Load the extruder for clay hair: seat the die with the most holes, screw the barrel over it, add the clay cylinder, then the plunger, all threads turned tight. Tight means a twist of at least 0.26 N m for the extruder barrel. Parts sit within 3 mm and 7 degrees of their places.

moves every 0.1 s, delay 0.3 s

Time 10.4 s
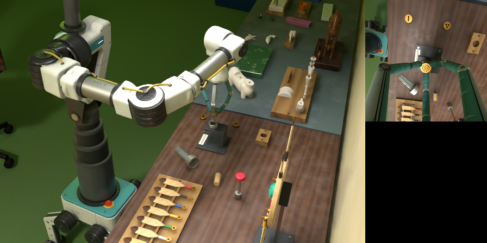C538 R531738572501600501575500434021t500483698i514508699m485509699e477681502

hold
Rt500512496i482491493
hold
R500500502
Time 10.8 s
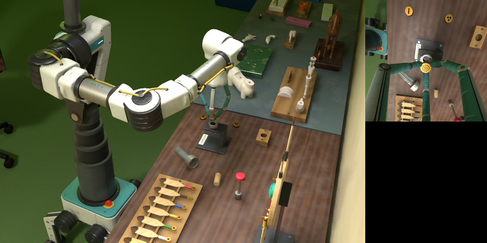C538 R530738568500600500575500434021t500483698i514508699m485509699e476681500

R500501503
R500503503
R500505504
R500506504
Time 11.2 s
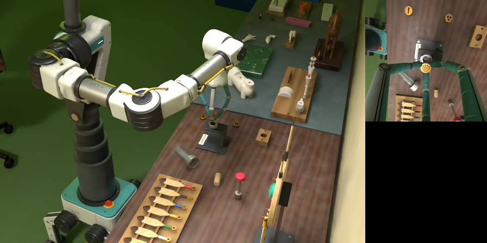C538 R530739568500600500575500434021t500483698i514508699m485509699e476681500

R500506504
R500505504
R500505504
R501505505
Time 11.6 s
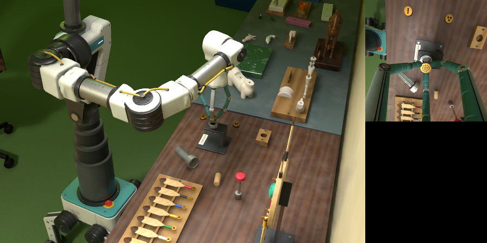C538 R530740569500600500575500434021t500483698i514508699m485509699e476682500

R501505504
R500505503
R500505502
R499505501
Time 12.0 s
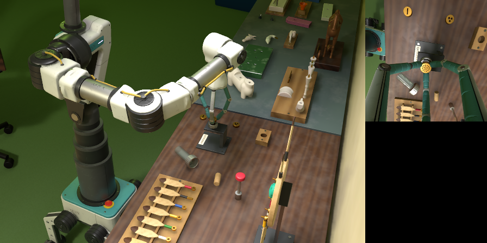C538 R531742569500600500575500434021t500483698i514508699m485509699e476683501

R500505501
R499506501
hold
R499499502
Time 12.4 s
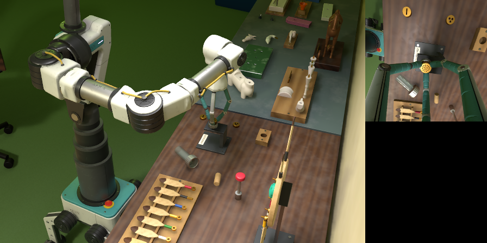C538 R531745570500600500575500434021t500483698i514508699m485509699e477684501

hold
hold
R500499501
hold
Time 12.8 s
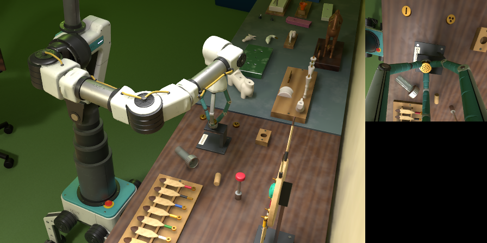C538 R531746570500600500575499434021t500483698i514508699m485509699e476685501

R500499501
Rt500506499i490495497m510494497
R499499501500502500500t500501500i499499500m501500500
R499499501500503500500t500499500i501500500m499501500
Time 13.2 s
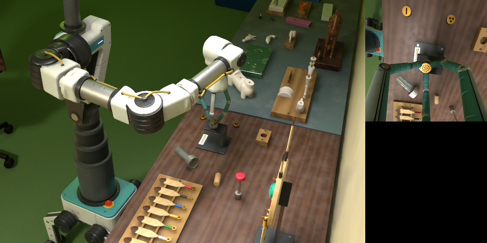C538 R531746570500600500575500434021t500483698i514508699m485508699e477685501

R499499501500504500500t500499500i501501500m499501500
R500497502500504500500t500498499i501501499m499501499
R499493502t500497500i502501500m498501500
R495489502498507499500t500492500i509505500m493504500
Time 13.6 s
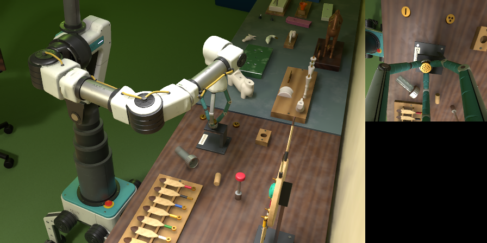C538 R531746570500600500574500433024t500481699i515509700m484510699e476685501

R488485501496517496500t500490501i510506500m491505500
R481486501493530493500m492504500e497484495
R474491501492542489500i504502500e495474493
R470498501491551486500e497477496
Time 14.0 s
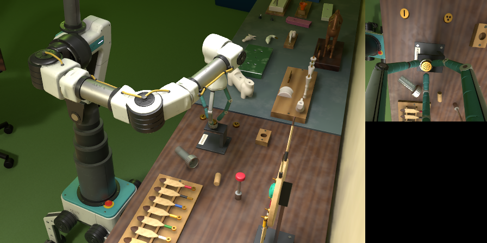C538 R530743570501600499569499427036t500475699i521512699m479512699e477684501

R470503501492555483500e499472501
R471506500494556481500e502476507
R473507500496556478500e503469512
R474509500498556476500e505472516
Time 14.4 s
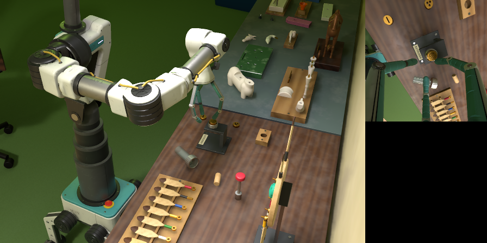C538 R522741569511598486522484404048t500470699i526515699m473515699e475676500

R476509500499555473500e506466521
R476511499501553471500e508473526
R477511498502552468500e509471533
R477513498504550466500e510473537
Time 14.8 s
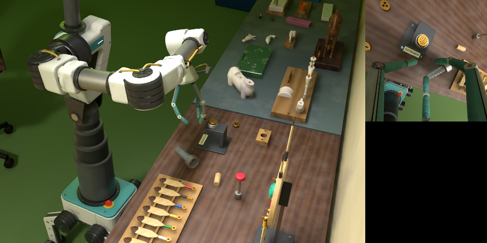C538 R513743567523593470452483414048t500470699i526515699m473515699e476666503

R479513497505549464500e511477542
R479514496506547462500e512484545
R479516494508545460500e513495545
R482518492509542458500e513500547
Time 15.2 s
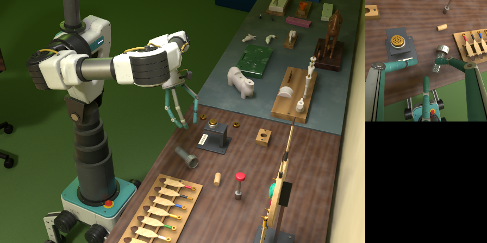C538 R507747565532584456412509452048t500470699i527515699m473515699e480655515

R485519489510539457500e513512541
R489520487511535458500e512523532
R495522485511530462500
R502517485509523469500
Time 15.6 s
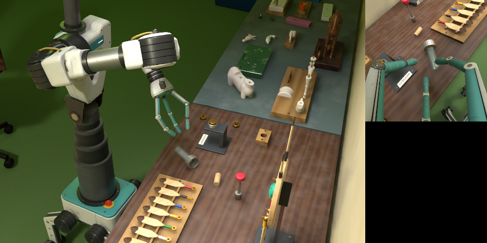C538 R500752561543568441420560511048t500470699i527515699m473515699e484652531

R503511489506515479500
R503506494503507489500
R502503497501503496500
hold
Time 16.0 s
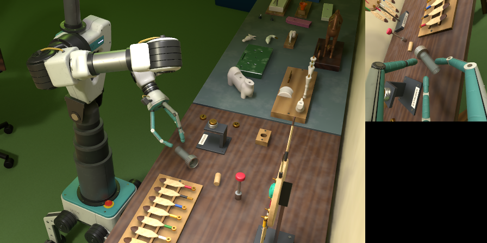C538 R499759555548556433462583541048t500470699i527515699m473515699e488661540

hold
hold
R501501498
R503503495
R507507490500501500500
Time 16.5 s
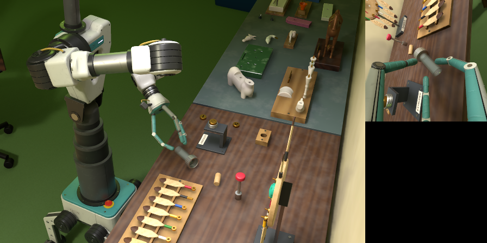C538 R500760554549554431469584544048t500470699i527515699m473515699e489663540

R511511485500502500500
R513513483
R512512483t500502500i498499500m502499500
R508509488t500504500i496498500m504498500
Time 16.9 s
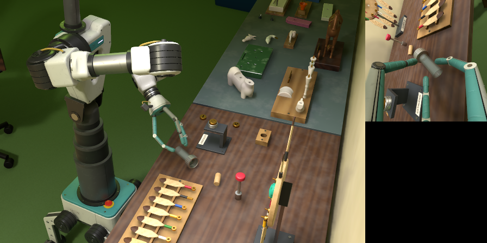C538 R501761552549554431469584544048t500470699i527515699m473515699e488664539

R505505493
R502502497t500504500i496498500m503498500
Rt500504500i496498500m503498500
Rt500504500i496498500m503498500
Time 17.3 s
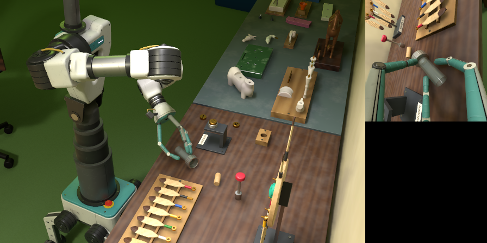C538 R505766546548554430470584545044t500472699i525514699m475514699e488665534

Rt500504500i496498500m503498500
Rt500504500i496498500m503498500
Rt500499500i500499500m503498500
Rt500503499i495497498m505498499
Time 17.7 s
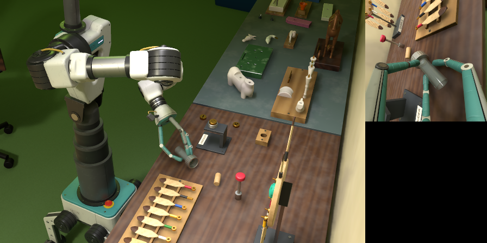C538 R506766545548554430470584545034t500477699i520512699m479512699e488665534

Rt500512496i484491494m515492495
Rt500521493i474486490m523487491
R500499501499500500500t500521493i473485489m526485489
R500496502i473485489m527486489
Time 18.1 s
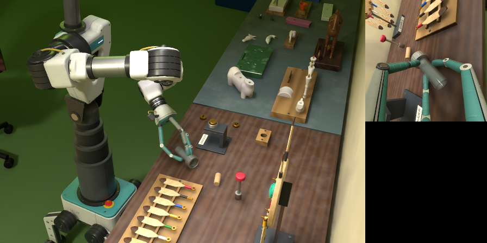C538 R506766545548554431470584545032t500477699i519511700m481510699e488665534

R500490502499498502500t500518494
R501480504496493509500m527487489
R503472505491486517500t500516495i473486489
R505466507486477527500
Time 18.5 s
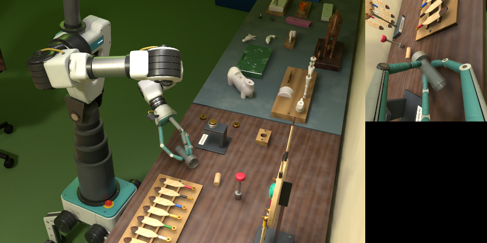C538 R506766545548553430470585544026t500482698i517510699m482509699e488665534

R507465509482470534500
R509466510479465538500m528487488e482450500
R509469511478462540500i472487488e480452499
R510471511477460540500
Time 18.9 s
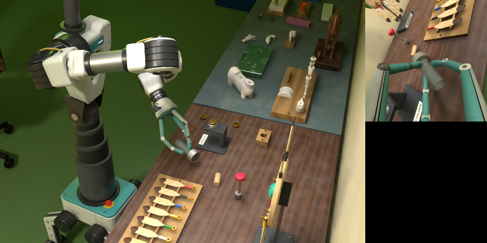C538 R507758546548556432449580530025t500483697i517509699m482509699e486655533

R510473511477459539500
R510474511477458537500t500515495i471488488
R511475512477457536500
R511476513477456535500
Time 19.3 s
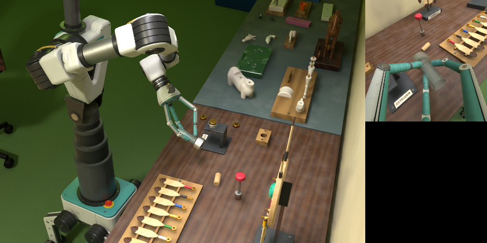C538 R510748550549561438417554488025t500483697i517509699m482510699e479638533

R512477513477456534500i471489488m529487488
R512478514476455533500
R513478515476454532500
R515480517477453531500e487487493
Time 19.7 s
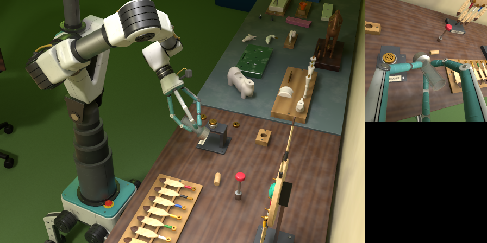C538 R514740554550567445423504436025t500483697i517509699m482510699e472627530

R517481518477452530500i470490488m528488488
R518484520478452528500
R520487521478454525500
R519494521481459521500t500514496m529488488
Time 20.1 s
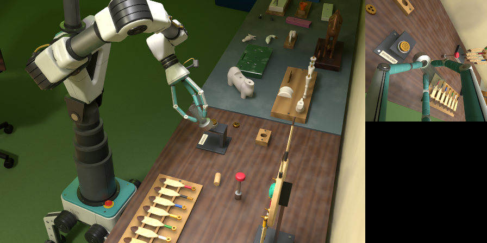C538 R519732560550573453484455412025t500483697i517509699m482510699e467622528

R517501519484466517500
R512506515490476512500
R507507509494486506500
R503504505t500513496m530489488
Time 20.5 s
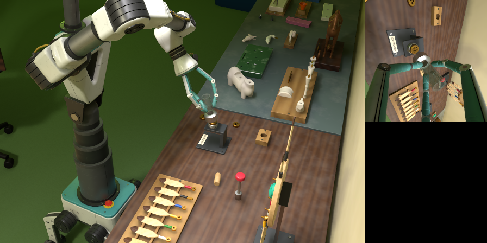C538 R526728567549578461545439435025t500484697i516511699m481510699e466621527

hold
hold
hold
hold
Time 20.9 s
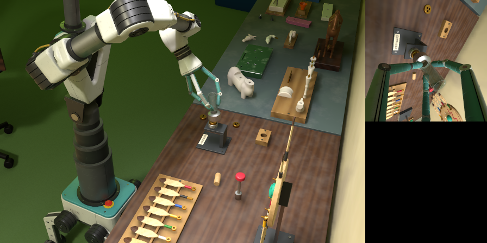C538 R529730571549579464564439453025t500484697i516511699m481510699e468623528

R500500501501500502500
R500501500503500505500
R501503499504500508500t500512497i470490488
R502503499505500509500
R502504500505500508500
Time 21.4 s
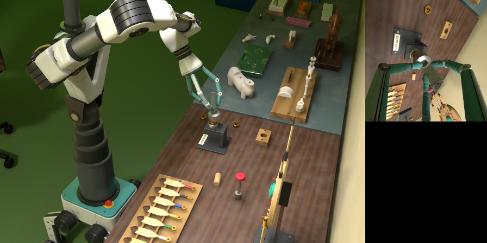C538 R529731571548580465565440453025t500484697i516511699m482511699e468623527

R501504501504500506500m531490487
R500505501
R500505501
R499506501e502502502
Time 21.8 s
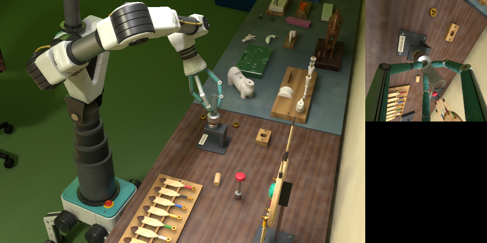C538 R530733571540587470571450450025t500484698i516511699m482510699e469627522

R499506502
R499505502
R499505501
R499506501t500511497i470491489
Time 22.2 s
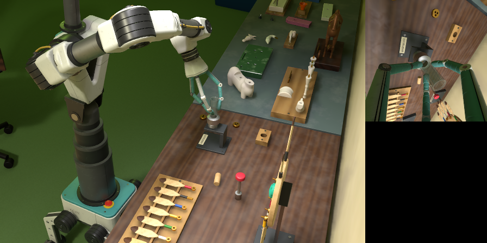C538 R530735571538588471572452449025t500484698i516511699m482511698e470629521

R499506501
R500505501
R500499501
hold
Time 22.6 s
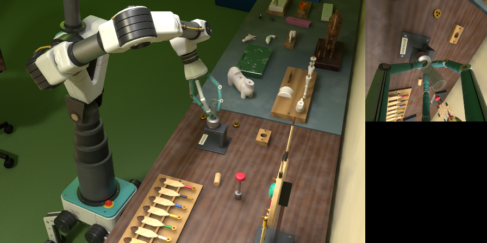C538 R529737571538588471572452449026t500484698i516511699m482511698e470629521

hold
hold
hold
Rt500509497i470490488
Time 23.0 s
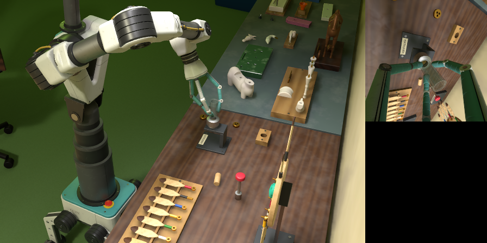C538 R529737571538588471572452449026t500484698i516512699m482512698e470630521

Rt500506498i480494493m521493493
R500499501500502500500t500501500i495498499m505498499
R500499501500503500500t500499500i501500500m499500500
R500499501500504500500t500499500i501501500m499501500
R500500501499504500500t500499500i501502500m499501500
R500500502499504500500t500498500i501502500m498502500
R501499502500504501500t500497500i502502500m497502500
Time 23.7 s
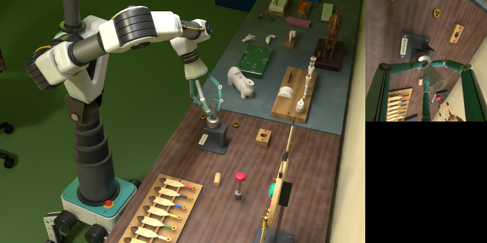C538 R529737571538588471571452448028t500483698i518511699m480512699e470630522

R502498501503504504500t500487500i508504500m492505500
R503497499507505508500t500483501i512506500m488506500
R504498497511506514500i511505500
R506499497515506518500i506502500m496502501
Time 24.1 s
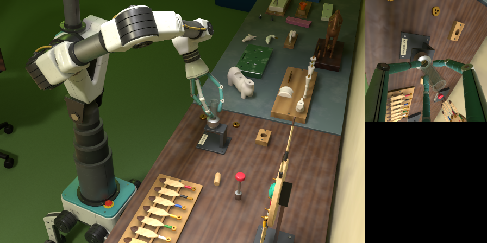C538 R530737571536588468568452445034t500480698i520514699m478514699e471630523

R506502496518502520500t500498500
R506504496519495519500
R504508496515481516500
R503510497511467512500
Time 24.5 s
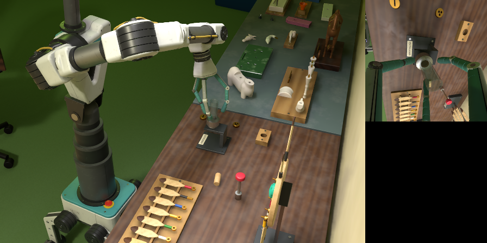C538 R530737571517596479570473434062t500463699i532519699m467519699e472636516

R501513499506456507500e503526488
R501513500503454503500t500503500i497498500m504497499
R500511501501462500500t500504500i496498500
R500508501500474499500t500505500i496498500m504497500
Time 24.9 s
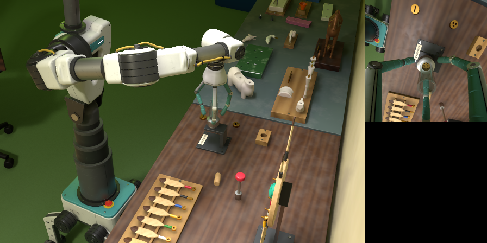C538 R531741570500600499588499453062t500463699i532519699m468519700e473650506

R500504501499486499500t500504500i496498500m504498500
Rt500504500i496498500m504498500
Rt500504500i496497500m504498500
Rt500504500i496497500m504498500
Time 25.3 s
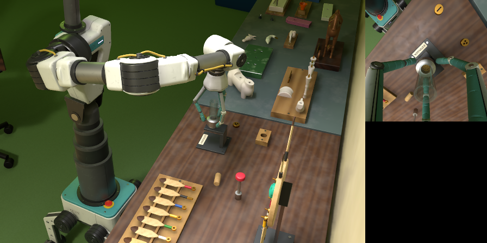C538 R531745570500600500600500494053t500467699i528517699m472516699e474655504

Rt500504500i496498500m504498500
Rt500499500i500501500m500500501
Rt500507498i491495497m509495497
R500499501500505500500t500517495i479488493m521488493
R500499501500519500500t500525492i470482488m530482488
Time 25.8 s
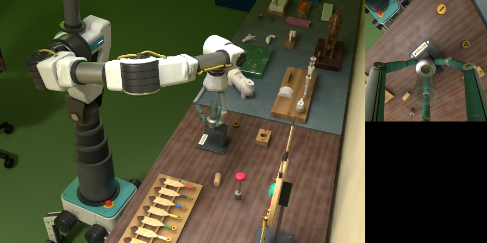C538 R531745570500600499600500496044t500471700i524514700m476514700e474655504

R500499501500535500500t500523493i471483489m528483489
R500499502500550500500e500493503
R500499502500559500500t500522494m526484490
R500499502500564500500i473483490
R500499502500566500500e498488504
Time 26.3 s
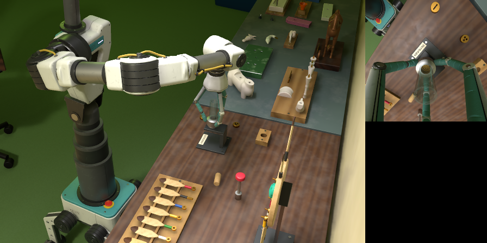C538 R531745570500600500599500483040t500473698i523513699m479513699e474655504

R500499502499566500500
R500499502499566500500
R500499502499566499500e498486507
R500499501500565499500
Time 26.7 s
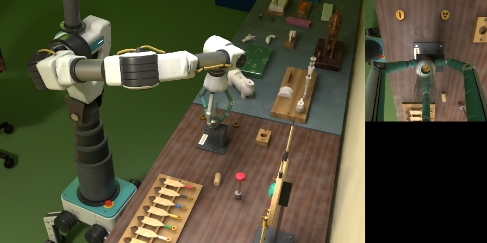C538 R531745570499600500564500423040t500473698i522514699m478513699e474651505

R500499502500565499500
R501499501500566500500e498485509
R501499501499566500500t500520494
R501499501499566500500
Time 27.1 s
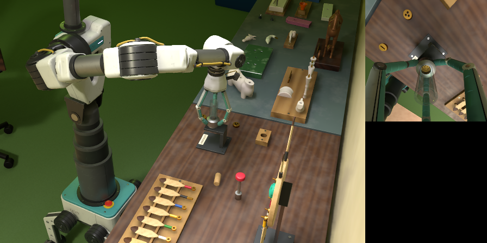C538 R531745570500600500478500402040t500473698i523513699m478513699e473646508

R500499501499566499500
R500499501500566499500e496483511
R500499501500566499500e497486510
R500499501500565500500e499492507
